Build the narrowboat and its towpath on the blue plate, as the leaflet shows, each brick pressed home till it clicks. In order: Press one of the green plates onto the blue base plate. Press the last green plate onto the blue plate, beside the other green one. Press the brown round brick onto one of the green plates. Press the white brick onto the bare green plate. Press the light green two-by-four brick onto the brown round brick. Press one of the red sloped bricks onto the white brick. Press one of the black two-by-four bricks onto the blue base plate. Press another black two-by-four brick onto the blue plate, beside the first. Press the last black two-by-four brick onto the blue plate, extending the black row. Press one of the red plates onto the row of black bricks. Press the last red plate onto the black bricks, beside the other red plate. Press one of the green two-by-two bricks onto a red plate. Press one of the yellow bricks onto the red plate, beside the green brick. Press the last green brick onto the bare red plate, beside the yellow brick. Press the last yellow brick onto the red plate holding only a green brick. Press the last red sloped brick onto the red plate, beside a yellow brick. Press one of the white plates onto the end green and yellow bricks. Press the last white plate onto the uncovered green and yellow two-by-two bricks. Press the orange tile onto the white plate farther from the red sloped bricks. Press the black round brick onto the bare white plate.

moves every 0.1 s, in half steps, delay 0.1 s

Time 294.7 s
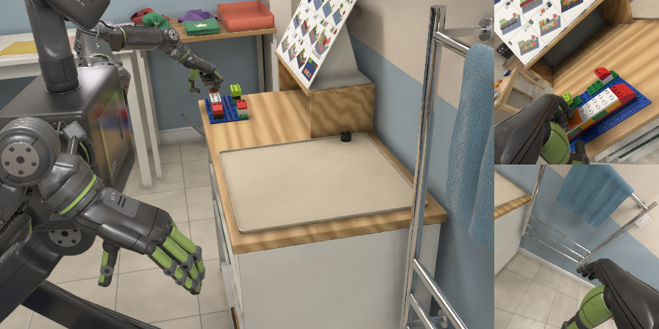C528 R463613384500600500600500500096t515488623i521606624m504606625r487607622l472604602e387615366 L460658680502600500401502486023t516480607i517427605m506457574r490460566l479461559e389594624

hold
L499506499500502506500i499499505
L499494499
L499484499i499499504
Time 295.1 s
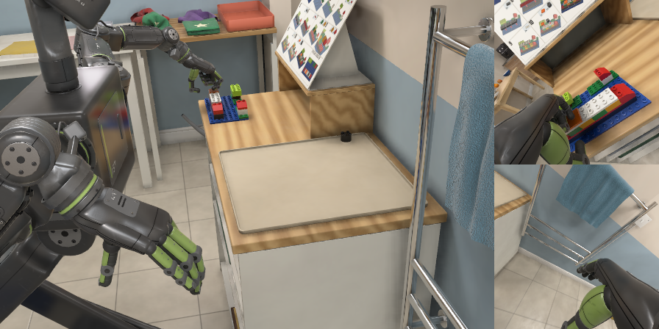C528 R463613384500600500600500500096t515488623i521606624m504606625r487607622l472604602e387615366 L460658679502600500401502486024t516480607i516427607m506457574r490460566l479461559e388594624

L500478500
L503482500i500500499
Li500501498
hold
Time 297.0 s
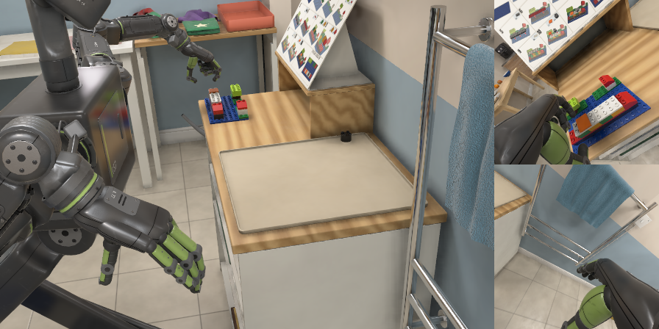C528 R463613385500600500600500500096t515488623i521606624m504606625r487607622l472604602e387615366 L460648680500600500401500486038t517488616i516414620m505455591r490460566l479461559e387591623

Lt500516501i505494501m502455515
Lt499507499i503497499m502473501
hold
Lm500496499
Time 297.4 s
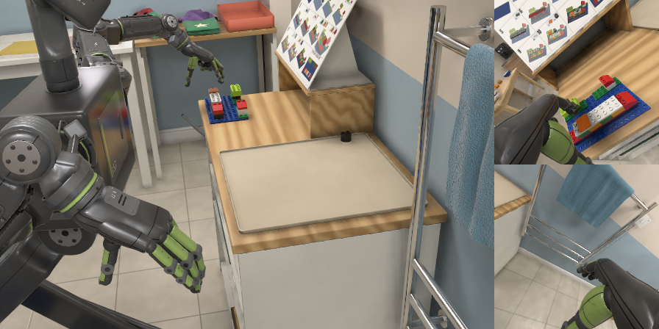C528 R463613385500600500600500500096t515488623i521606624m504606625r487607622l472604602e387615366 L460648680500600500401500486096t516512623i523397625m506397626r490460566l479461559e388591623

hold
hold
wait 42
L504474496t499496501i501500500m500503500e501484499
L508452488500502500500t499483501i500510500m500513500
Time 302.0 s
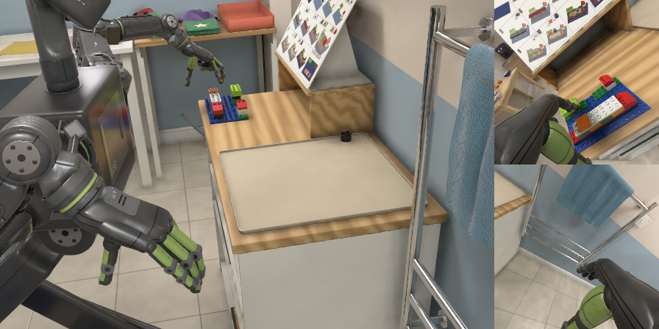C528 R463613385500600500600500500096t515488623i521606624m504606625r487607622l472604602e387615366 L460648679500600500401500486096t516512623i523398626m506394625r490460566l479461559e388591623

L520448457503506500500m500513500
L535460425503512500500t500488500i500508499m500512500
L544478406506518500500t500488500i500508499m500512500
L547492400506522500500t500493500i500510499m500512500
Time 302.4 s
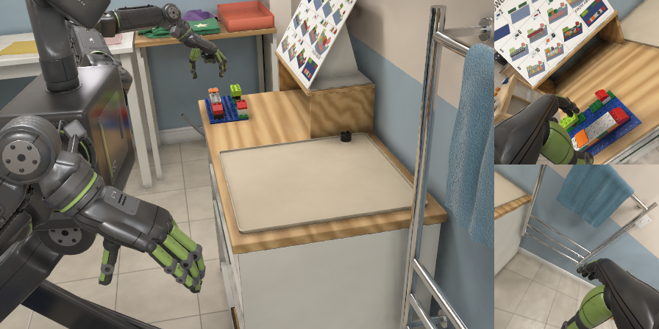C528 R463613385500600499600500500096t515488623i521606624m504606625r487607622l472604602e387615366 L465638669500600502400500493070t515494624i524410626m506409625r490460566l479461559e385585621

L549498399506528500500t500494500i500511500m500511500
L549498399507530499500t500496500i500505500m500505500
L547498398507532499500i500504500m500503500
L547498398507532499500t500501500i500501500e510492502
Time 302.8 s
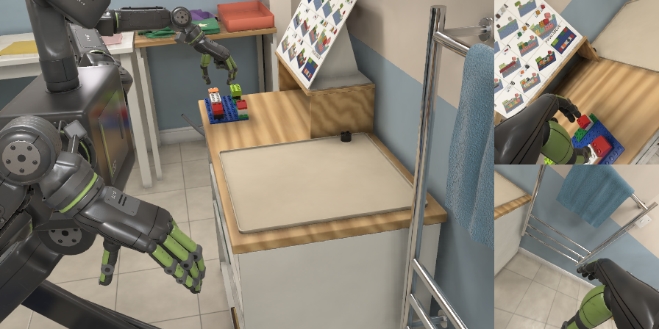C528 R463613385500600499600500500096t515488623i521606624m504606625r487607622l472604602e387615366 L475638647501600508401500513050t515486624i523421625m506421625r490460566l479461559e383582619

L547500398506532497500t501490499i500506500m500506499r500499499l500500499e515494505
L546500399507530496500t500498500i500501500m500501500r500499500l500500501
L547500400507526496500t501489498i500505499m500505499r500500499l500500499
L547500400509520498500t500503500i500498500m500498500r500500501l500500501
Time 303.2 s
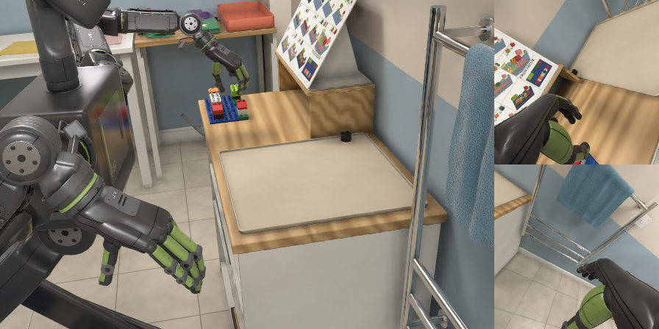C528 R463613385500600500600500500096t515488623i521606624m504606625r487607622l472604602e387615366 L485638626505599513406500535041t515481624i523424625m506425625r490459566l479461560e386581620

L546500399510514496500m500498501
L547498398509508495500m500497501
L553500401509502495500
L558502407509496498500
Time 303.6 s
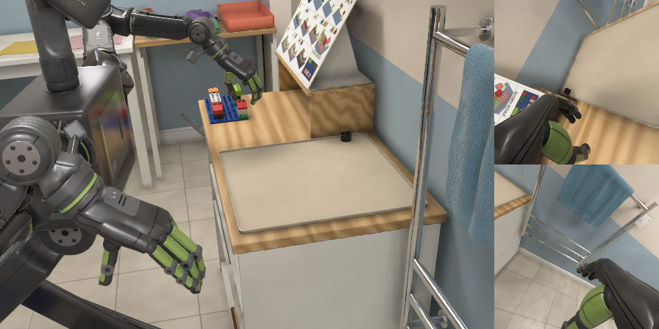C528 R463613384500600500600500500096t515488623i521606624m504606625r487607622l472604602e387615366 L495638604509598520410500543045t515483624i523423625m506423625r490460566l479461560e395581623

L562502422509490498500
L564502439507488496500
L567502452507484496500e623650504
L578500461507478496500e638642477
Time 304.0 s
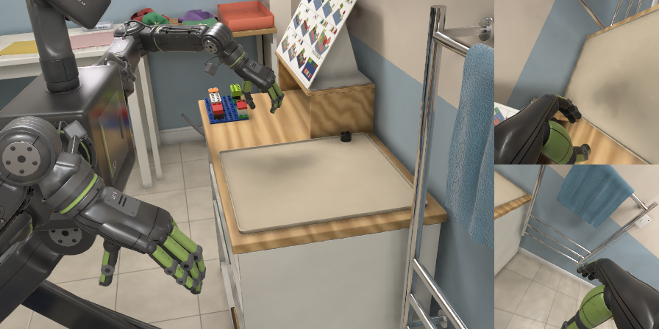C528 R463613384500600500600500500096t515488623i521606624m504606625r487607622l472604602e387615366 L507638589510596526407500536045t515483624i523423625m506423625r490460567l479461560e416597628

L591496466510476496500e648606452
L600500476511472498500
L608500491511468498500
L610500508513468499500
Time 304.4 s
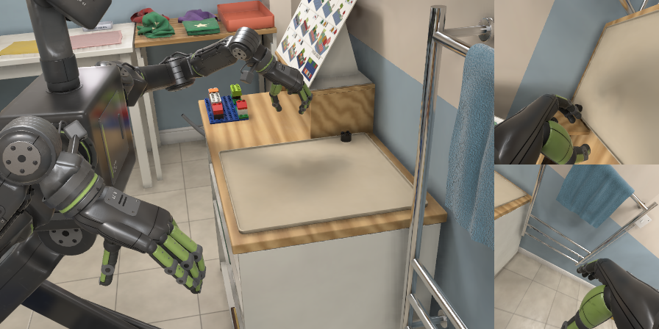C528 R463613384500600500600500500096t515488623i521606624m504606625r487607622l472604602e387615366 L527638584506594533401500517045t515483624i523423625m506423625r490460567l479461560e445622620

L609500522513468499500
L609502531511470498500
L607504535510474499500
L599524534510478499500
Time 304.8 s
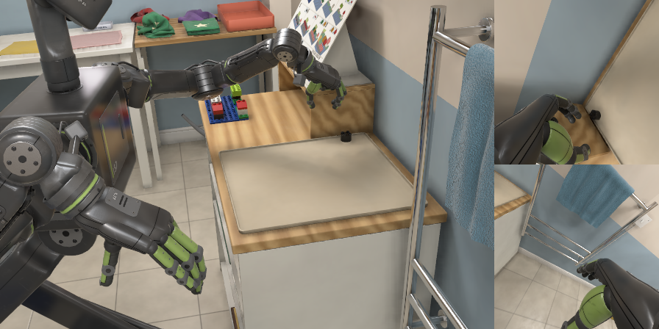C528 R463613384500600500600500500096t515488623i521606624m504606625r487607622l472604602e387615366 L550638588497592539400500493045t515483624i523423625m506423625r490460567l479461560e466624606

L588546531510484499500
L558572523509492498500
L529588514507496499500
L509582510e492526497
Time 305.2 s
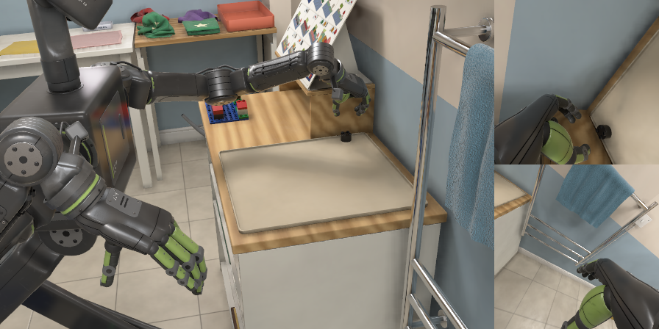C528 R464613384499600500600501500096t515488623i521606624m504606625r487607622l472604602e387615366 L565650593492590543402499482045t515483624i523423625m506423625r490460567l479461560e477625594

L501558507
L498530507
hold
hold
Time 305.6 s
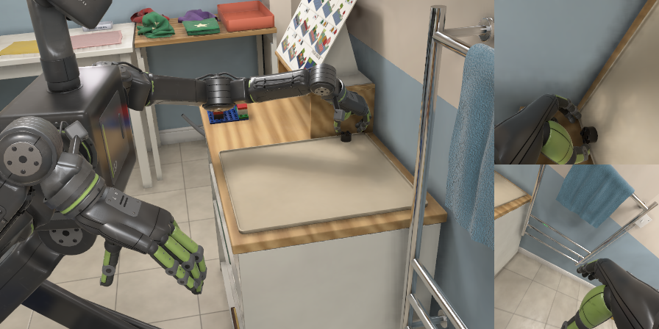C528 R464613384499600500600501500096t515488623i521606624m504606625r487607622l472604602e387615366 L566661594491589545402500482045t515483624i523423625m506423625r490460567l479461560e475629593

hold
L500498500
L499500501t500495500i500504500m500505500
L495518510500504500500i500505500
L493536520500508500500t500495500i500505500m500505500
L495534518t500496500i500505500m500505500
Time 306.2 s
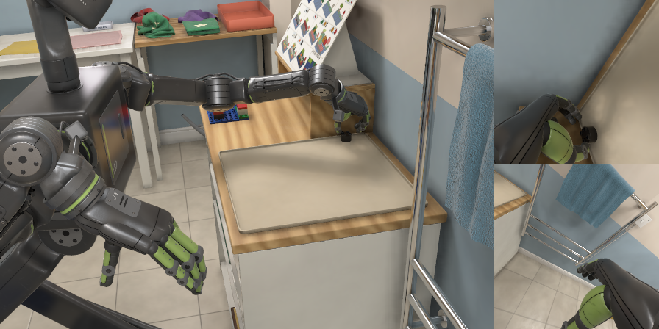C528 R464613384499600500600501500096t515488623i521606624m504606625r487607622l472604602e387615366 L566662595492589545401500483038t515480624i523426625m506427625r490460567l479461560e474630594

L498520507i500504500m500505500
Lt500497500i500504500m500505500
Lt500497500i500504500m500505500
Lt500496500i500505500m500503500
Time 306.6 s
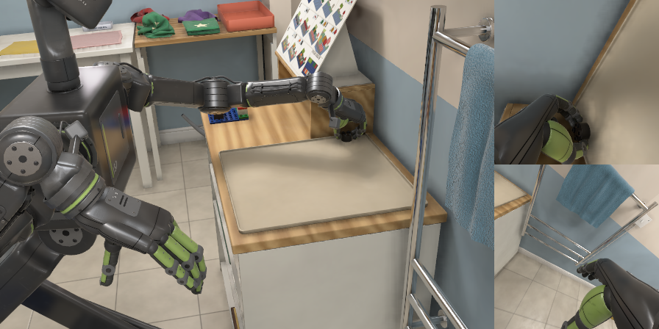C528 R463613384499600500600501500096t515488623i521606624m504606625r487607622l472604602e387615366 L566667597493589545401500486029t515476624i523432625m506433626r490460567l479461560e473632595

Lt500501500i500505500m500500499
Lt500497500i500502500m500503499r500500499l500500499
L499502501t500490498i500504499m500506498r500500497l500500498
Lt501483496i499507498m500508498l501500497
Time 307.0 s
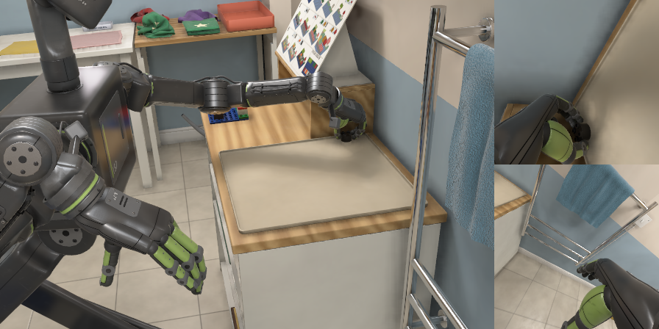C528 R463613384499600500600501500096t515488623i521606624m504606625r487607622l472604602e387615366 L566667597494589545401500486028t515476625i524433626m506434625r490460566l479461560e473632595

Lt501482495i499508497m500509497r500500497
L499498501t501482495i499509497m499510496r500500497l501499497
L497480500r500500497
L493458498t501485496i499508498m500509497r500500497l500500498
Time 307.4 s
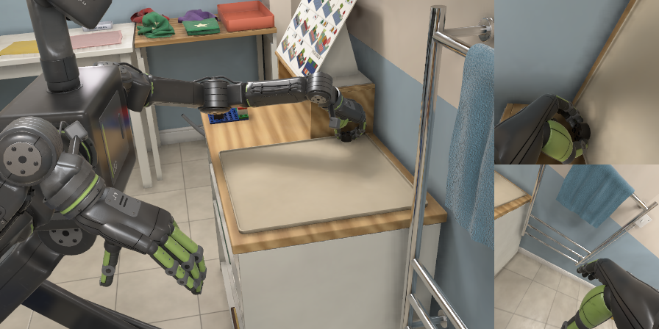C528 R464613384499600500600501500096t515488623i521606624m504606625r487607622l472604602e387615366 L565667597493589545401500486025t515474624i524434625m506435625r490460562l479460556e473631595

L467450490t501488498i499506499m500507498r500500497l500500498
L433458477t501488497l500500498
L409474474t501487497r500499497l500499498
L398490477t501484496i499508498m500508497l500499498e445502553
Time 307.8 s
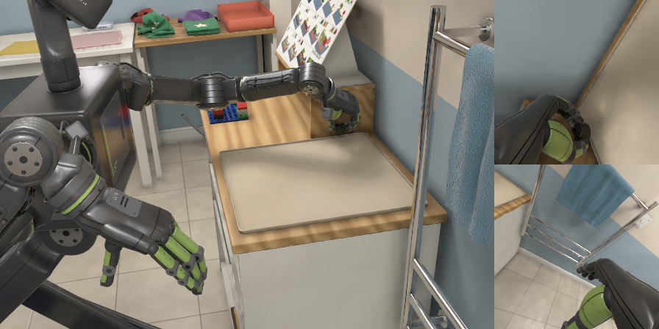C528 R464613384499600500600501500096t515488623i521606624m504606625r487607622l472604602e387615366 L558658594494589545401500486025t515475624i523434626m506435626r491460559l479460554e469630600

L393500489499500501500t501483496m500509497
L392502501t501482495i499509497r499499499l500499499
L393500516
L398500531r499499499
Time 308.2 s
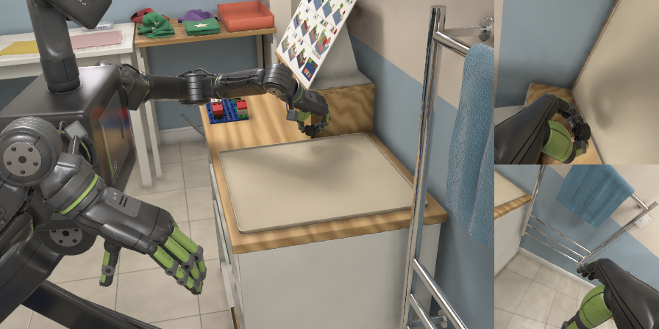C528 R463613384499600500600501500096t515488623i521606624m504606625r487607622l472604602e387615366 L533657591495589545401501486025t515475624i524434625m506435626r490458557l478459551e451630615

L403500545
L408502556
L419510563
L431520560
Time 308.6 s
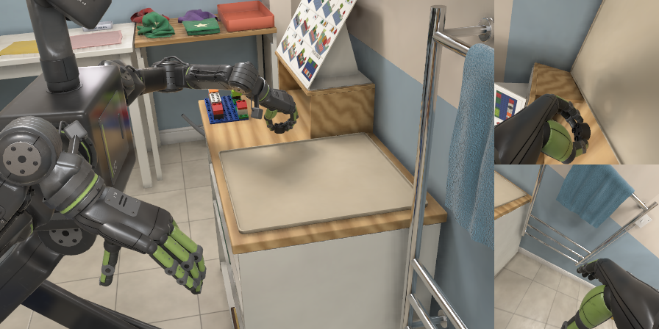C528 R463613384500600500600500500096t515488623i521606624m504606625r487607622l472604602e387615366 L515657600495589545401501486025t515475624i524434625m506435626r490458556l478458551e435622624

L454532542t501485496i499507498r500499500
L481538520499500501500t501487497i499506499m500507498
L497532506
L501520501
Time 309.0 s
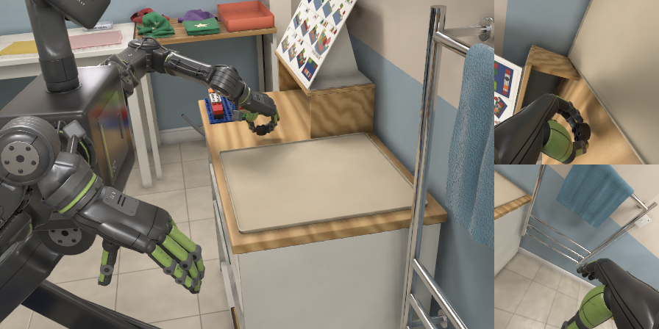C528 R463613384500600500600500500096t515488623i521606624m504606625r487607622l472604602e387615366 L505663608495589545401501487025t515475624i524434625m506435626r490457556l478458551e422609628

L503512500
L501508499
L500504500
hold
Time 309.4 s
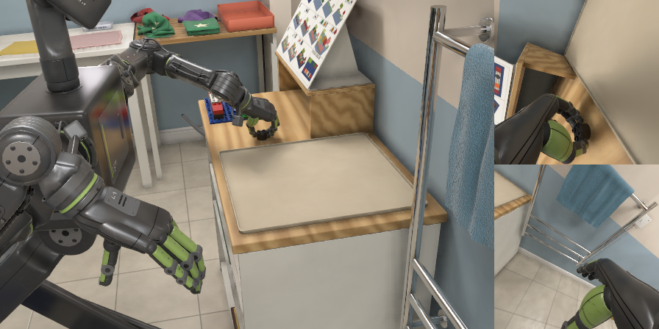C528 R463613384500600500600500500096t515488623i521606624m504606625r487607622l472604602e387615366 L505667608494589545401500487025t515475624i523434626m507435626r490457556l478458551e422610628

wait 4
L501500501
hold
hold
hold
Lt501493499i500504499m500504499
Lt500499500i500501500m500501500
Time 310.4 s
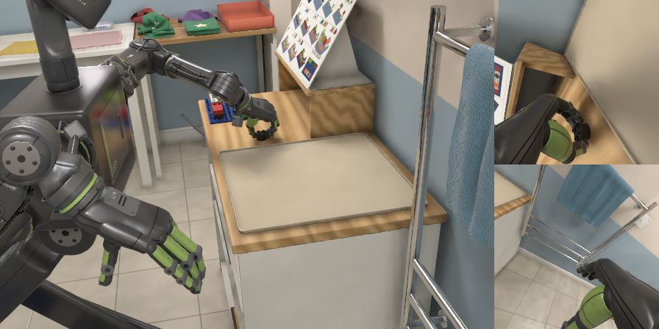C528 R463613384500600500600500500096t515488623i521606624m504606625r487607622l472604602e387615366 L505667609494589545401500487025t515475624i524434626m507435626r490457556l478458551e422609628

Lt500502500i500498500m500498500
L503496500t500503500i500496500m500496500
L503490500t500508499i500490499m500488499r500501502l500501501
L500482500t500508500i500490500l501502503
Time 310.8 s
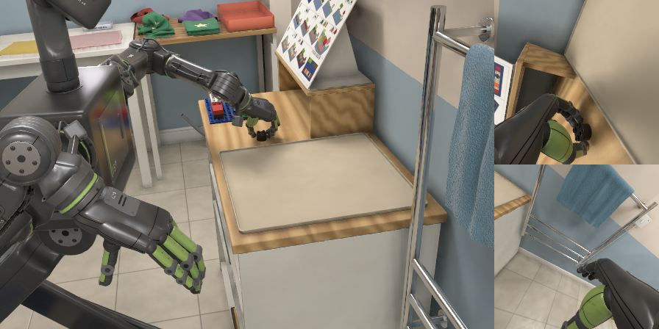C528 R463613384500600500600500500096t515488623i521606624m504606625r487607622l472604602e387615366 L505667609494589545401500487032t515478625i524431626m507431626r490457556l478458551e422609628

L500476500t500504500r500502506l501503504
L501474501496500501500i500498500m500498500r500501504l501501505
L501482504473500497500
L501490510451498493500m500501500r500500502l500500503
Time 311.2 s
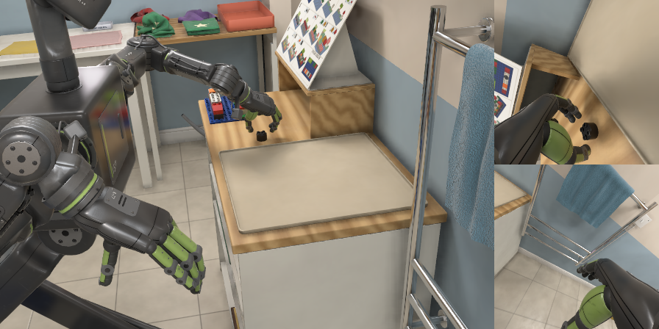C528 R463613384500600500600500500096t515488623i521606624m504606625r487607622l472604602e387615366 L505662609494591542401500487047t515484624i524422625m507422625r490459562l479461556e421607628

L498494513439498493500r500500502
L499496511441498492500r500500502l500500502
L502496509461498492500r500500502
L504496504r500500502
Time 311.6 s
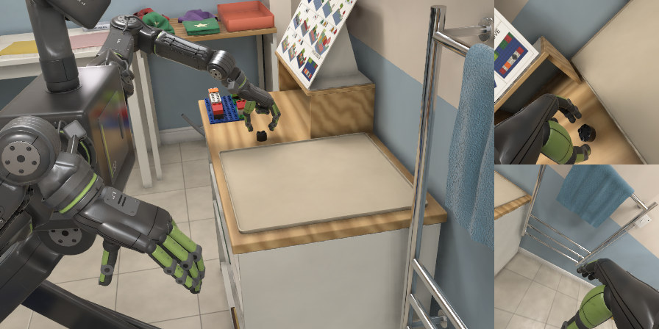C528 R463613385500600500600500500096t515488623i521606624m504606625r487607622l472604602e387615366 L504662609499600503401500486046t515484624i524423625m507423625r490459564l478461559e412592628

hold
hold
L500518500500496500500t500495500i500505500m500505500
L499534499500492500500
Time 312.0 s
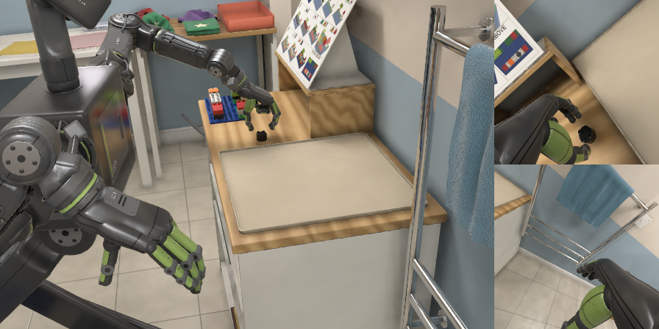C528 R463613384500600500600500500096t515488623i521606624m504606625r487607622l472604602e387615366 L505661609500600500401500486046t515484624i524423625m507423625r490459566l478461560e411590628

L500532497500494500500t500495500i500505500m500505500
L501518499t500496500i500505500m500505500
Lt500496500i500505500m500505500
Lt500496500i500505500m500506500
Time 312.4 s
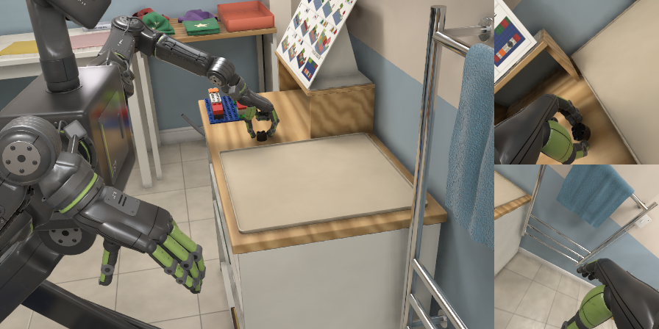C528 R463613385500600500600500500096t515488623i521606624m504606625r487607622l472604602e387615366 L504667609500600500402500483032t515477625i524430625m507430626r490459566l478461560e412593628

Lt500496500i500505500m500506500
Lt499500500i500505500m500501500
Lt500498499i500501499m500502499
Lt501482495i499507498m499509496r500500499l500500499
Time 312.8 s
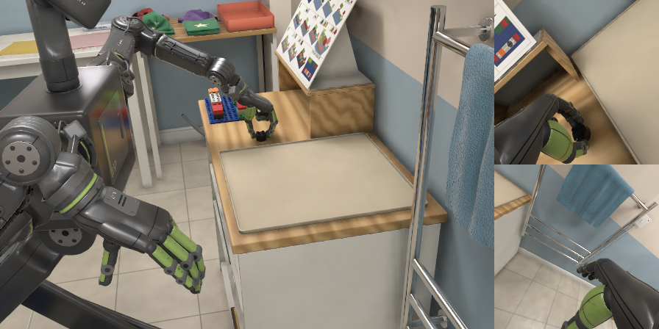C528 R463613385500600500600500500096t515488623i521606624m504606625r487607622l472604602e387615366 L504667609500600500402500483028t515477625i524435626m507434626r490459566l478461560e412593628

Lt503467488i498513495m499515493r500500497l501500497
Lt504462485i497517494m499518492
L503498500t504463485i497518494m499519492r500500497l501499497
L503478500t504463484m499519491r500500497
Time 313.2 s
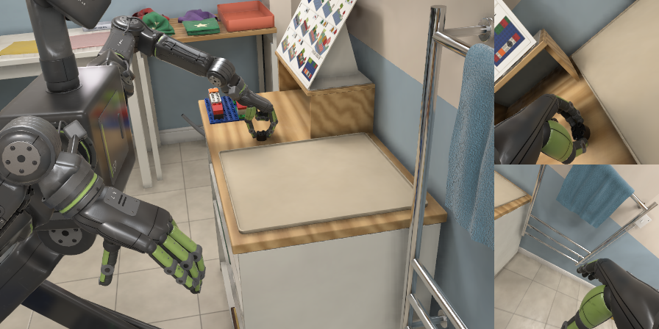C528 R463613385500600500600500500096t515488623i521606624m504606625r487607622l472604602e387615366 L504667609500600500402500483023t515473624i524435625m506435625r490459563l479461557e412593628

L503452500i497519493m499520491l500500498
L500424503t504462483r500500497l500500498e478480496
L495408510500498500500i497520492l500500498e472472493
L482412530t504461482i498521492m500521490r500499497l500499498e458454487
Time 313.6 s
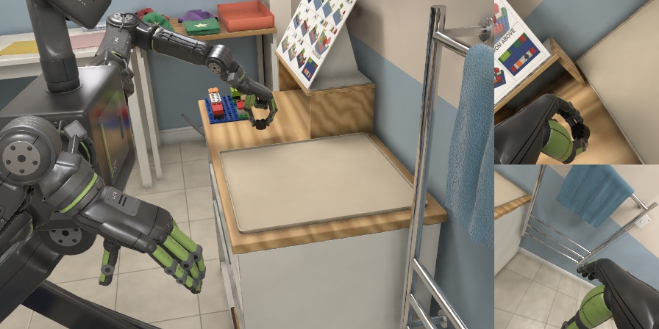C528 R463613385500600500600500500096t515488623i521606624m504606625r487607622l472604602e387615366 L504655610500600500402500482023t516473624i523435625m505435625r490459559l479460554e410590627

L466430555l500499498e447444480
L454458574500498500500e443450476
L448482585t504460481r500499499l500499499
L446496589500498500500
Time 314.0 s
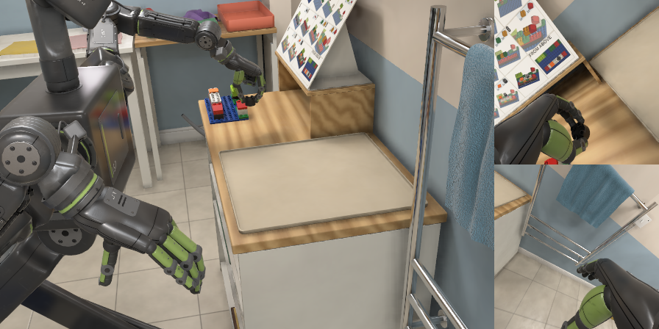C528 R463613384500600500600500500096t515488623i521606624m504606625r487607622l472604602e387615366 L496643622500600500402500481022t515473624i526437625m505435625r490459557l478459552e399579623

L446498589500498500500
L446500589500498500500r499499499l500500499
L445500588500498500500
L445500588501498501500
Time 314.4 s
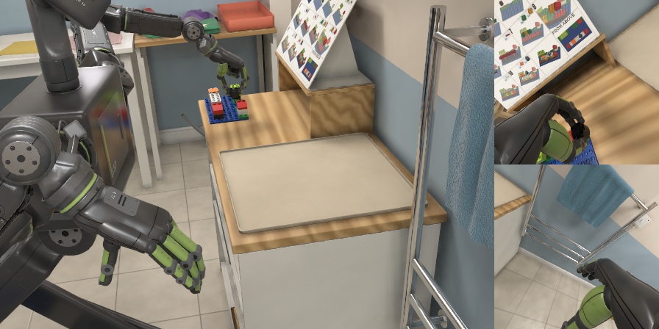C528 R463613385500600500600500500096t515488623i521606624m504606625r487607622l472604602e387615366 L484643641501600500402501480021t515472624i526437625m505434625r490457556l478458551e390577620

L445502588501498501500
L448512582
L454524571
L471534548
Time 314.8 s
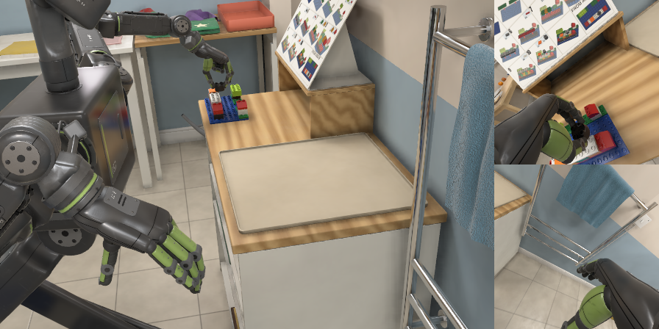C528 R463613385500600500600500500096t515488623i521606624m504606625r487607622l472604602e387615366 L472644660501600500402501478021t515472624i525438625m505434625r489457556l478458551e384583620

L488534522
L498520504
L500506500501498501500t505461482i495518493m500523489
hold
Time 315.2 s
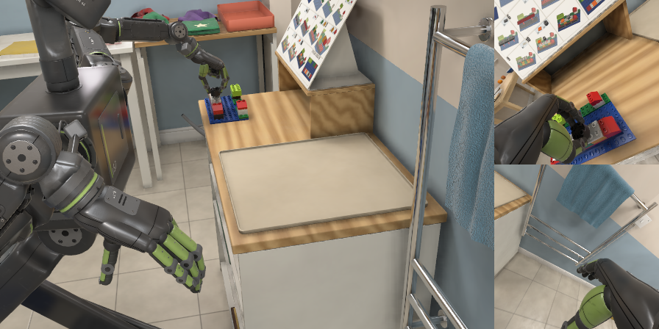C528 R463613385500600500600500500096t515488623i521606624m504606625r487607622l472604602e387615366 L469650664500600500402500478021t515472624i525438625m505434626r489457556l478458551e384586621

L501498499
hold
hold
L503498497
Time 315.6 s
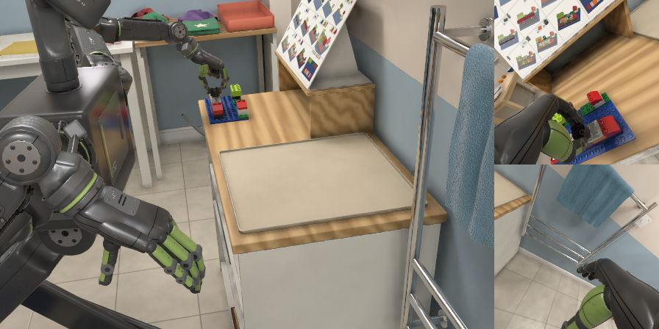C528 R463613385500600500600500500096t515488623i521606624m504606625r487607622l472604602e387615366 L469650664500600500402500478022t515472624i523437625m506434626r489457556l478458551e384586621

hold
hold
hold
L501500499501506499500
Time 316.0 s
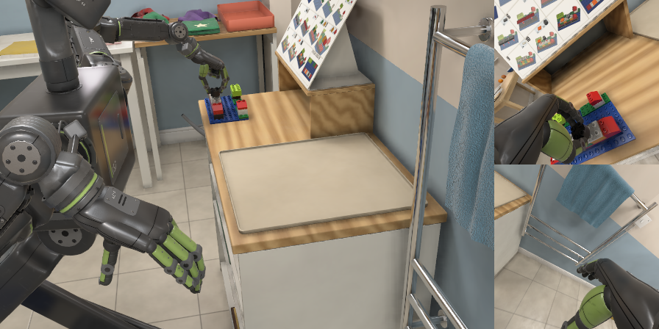C528 R463613385500600500600500500096t515488623i521606624m504606625r487607622l472604602e387615366 L469650664500600500402500478022t515473624i523436625m506434626r489457556l478458551e384586621

L499502496501516499500
L500506497500516500500
L503508503
L506508503500502500500
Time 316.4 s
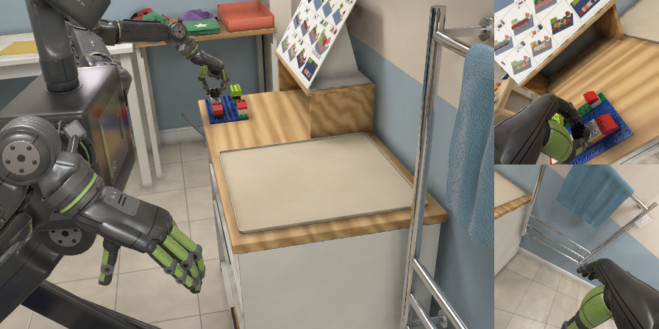C528 R463613385500600500600500500096t515488623i521606624m504606625r487607622l472604602e387615366 L469652664501600501401501486023t515473624i524436625m506434626r489457556l478458551e384589621

L506508503
L501498499
hold
hold
